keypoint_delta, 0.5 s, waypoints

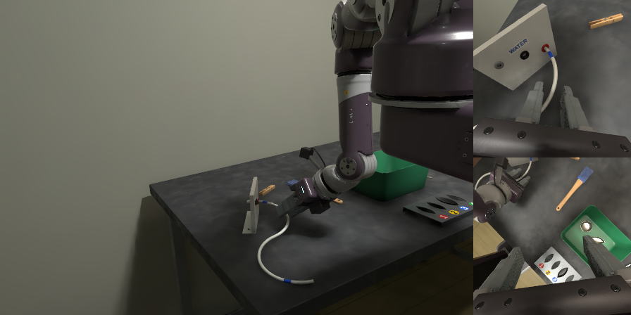R 380 153 858, -37 93 4, 13 1 99, 94. L 98 394 803, -59 65 47, 78 31 55, 30. Camera 430, -2 30 95, 100 7 0

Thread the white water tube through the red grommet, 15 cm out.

R500500500500500500500500500 L498506479514496512509497520
